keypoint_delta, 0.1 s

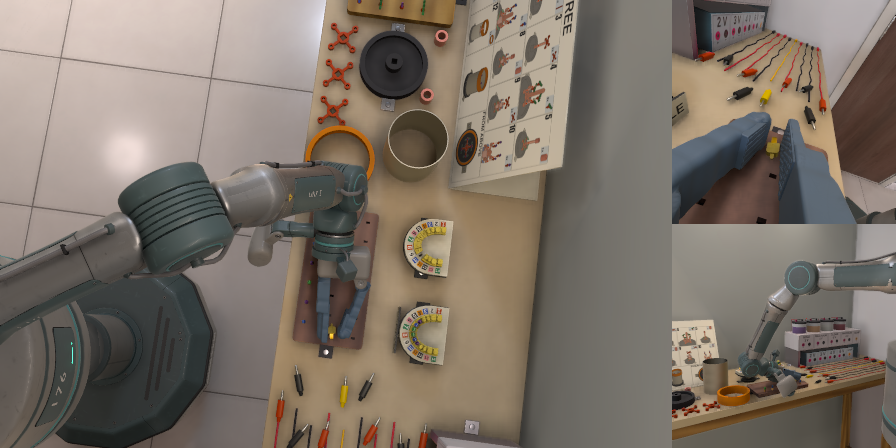R 3 1266 -16, -6 36 -93, -100 -3 6, 15. Base. Camera 1301, 1 99 13, 100 -1 0

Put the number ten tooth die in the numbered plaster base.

R508501499503499500503499499 B500500500
